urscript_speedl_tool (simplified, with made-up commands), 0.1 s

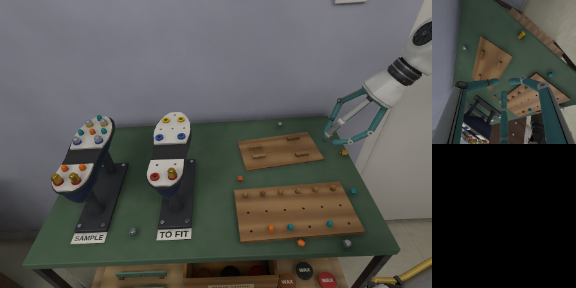R 271 475 531, -49 87 7, 10 14 -98, 27, tips 0 -20 200, 17 10 200, -17 10 199. Base. Camera 590, -4 67 74, 100 6 0

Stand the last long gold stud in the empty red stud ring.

speedl(in_tool([0.222, -0.022, -0.022, 0.08, -0.27, -0.37]), a=5)
rq_move(216)
set_thumb([0.000, 0.000, 0.000])
set_index([0.000, 0.000, 0.000])
set_middle([0.000, 0.000, 0.000])
set_base([0.000, 0.000, 0.00])
